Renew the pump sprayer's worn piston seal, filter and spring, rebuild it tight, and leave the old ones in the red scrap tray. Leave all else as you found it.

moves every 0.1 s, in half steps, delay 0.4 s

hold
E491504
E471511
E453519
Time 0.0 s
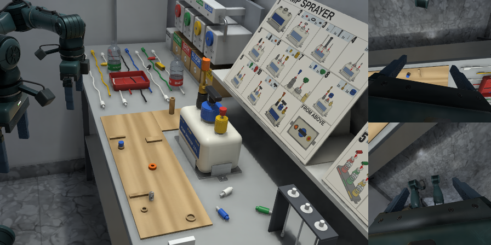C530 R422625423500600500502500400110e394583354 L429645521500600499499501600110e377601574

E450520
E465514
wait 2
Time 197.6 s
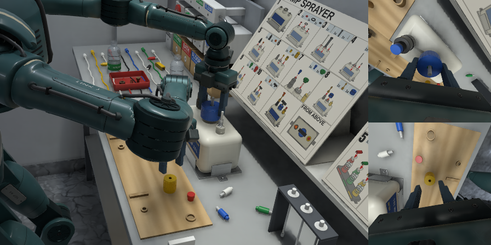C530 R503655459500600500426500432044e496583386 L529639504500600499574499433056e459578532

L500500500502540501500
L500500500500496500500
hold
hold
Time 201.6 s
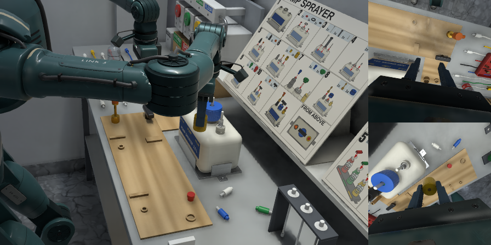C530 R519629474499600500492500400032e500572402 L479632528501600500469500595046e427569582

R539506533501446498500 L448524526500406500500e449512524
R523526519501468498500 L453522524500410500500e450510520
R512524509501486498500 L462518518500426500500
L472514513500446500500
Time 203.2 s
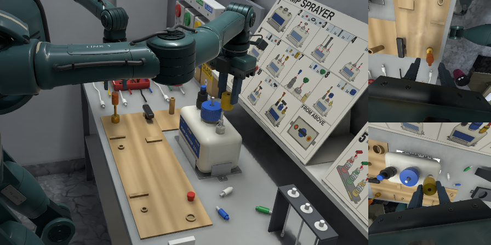C530 R536620490500600500569500428032e499569425 L456643540500600500403500477046e404575592

R494504494
R495506496
R498510499
R500512500
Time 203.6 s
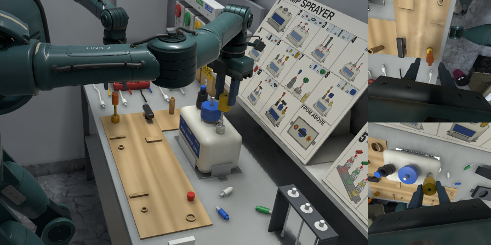C530 R535621489500600500569500428032e500569422 L456643540500600500403500477046e404575592

R500512500
R500512500
R500512500
R500512500
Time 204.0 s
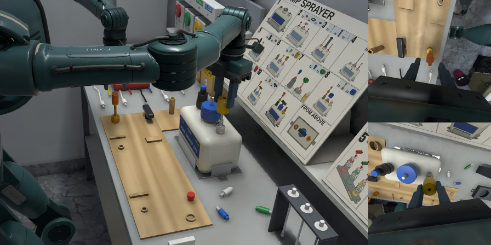C530 R534622488500600500569500428032e500570421 L456643540500600500403500477046e404575592

R500512500
R500512500
R500510500
R500510500
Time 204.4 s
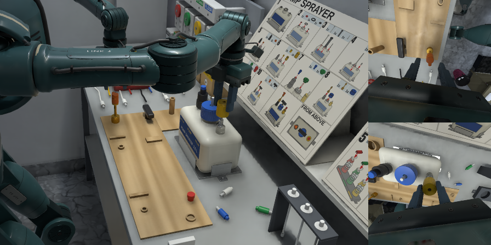C530 R534625488500600500569500428032e500571421 L456643540500600500403500477046e404575592

R500512500
R500512500
R500512500
R500512500
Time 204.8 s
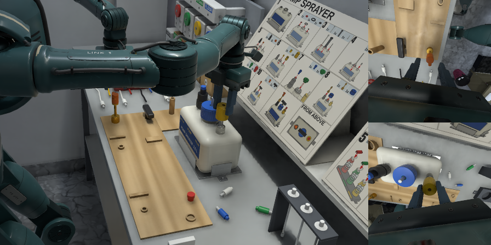C530 R534627488500600500569500428032e500572421 L456643540500600500403500477046e404575592

R500512500
R500512500
R500512500
R500512500
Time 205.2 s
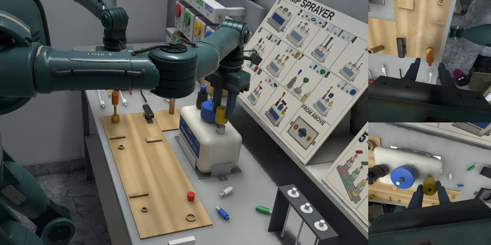C530 R534630488500600500569500428032e500573421 L456643540500600500403500477046e404575592

R500512500
R500512500
R500512500
R500512500
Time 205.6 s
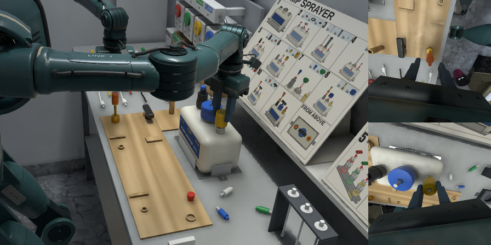C530 R534633488500600500569500428032e500575421 L456643540500600500403500477046e404575592

R499510502
hold
hold
R498508499500546500500
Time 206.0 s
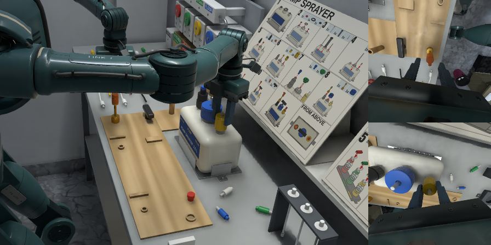C530 R534635488500600500569500428032e500576421 L456643540500600500403500477046e404575592

R498508499500596500500
R500508500500616500500
R500508500500618500500
R500508500500618500500
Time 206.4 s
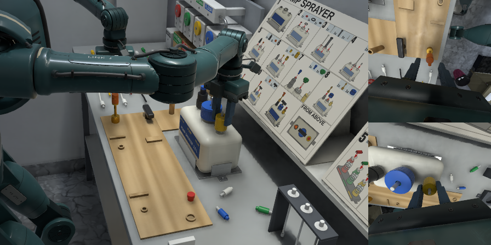C530 R534635488500600500566500425032e500576421 L456643540500600500403500477046e404575592

R500508500498618499500
R500506500498618499500
R500506500500618500500
R498506499498618499500
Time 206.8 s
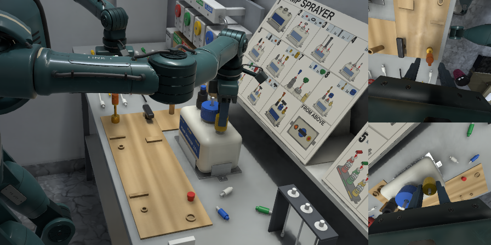C530 R534635488500600501489501401032e500577421 L456643540500600500403500477046e404575592

R498506499498618499500
R498506499498618499500
R498506499500620500500
R498504499501620498500e502498501
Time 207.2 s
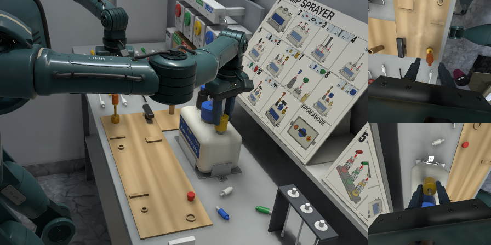C530 R534635488500600501417500444032e500577421 L456643540500600500403500477046e404575592

R498504499498618499500
R498504499498618499500
R498504499499618497500
R498504499498618499500
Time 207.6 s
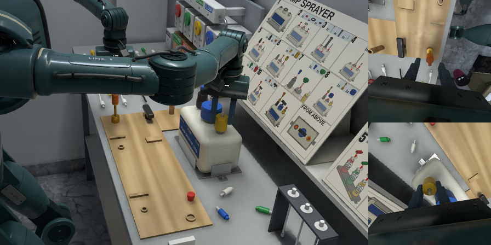C530 R534635488500600501404500528032e500577421 L456643540500600500403500477046e404575592

R498504499498618499500
R498502499498618499500
R498502499498618499500
R498502499498618499500e500492500
